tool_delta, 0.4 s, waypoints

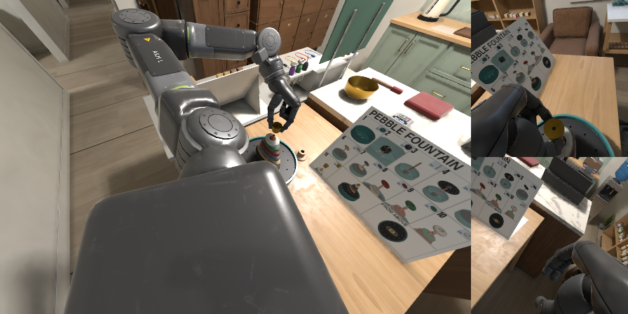R 426 302 -265, -8 99 12, 82 0 57, 30, tips 15 24 124, 24 69 125, 6 70 125, -10 40 66, -22 40 60. L 135 358 352, -18 89 -42, -91 0 41, 11, tips 15 -26 124, 16 -60 125, 7 -44 63, -10 -42 56, -22 -42 51. Base. Head 75 56. Camera 606, 0 83 55, 100 0 0

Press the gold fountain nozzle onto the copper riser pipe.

R500501500500500500500t500499500i500500500r500500500l500500500 L506506505497501504489t502486497i502513495m500499499r500500500l501500501 B500500500
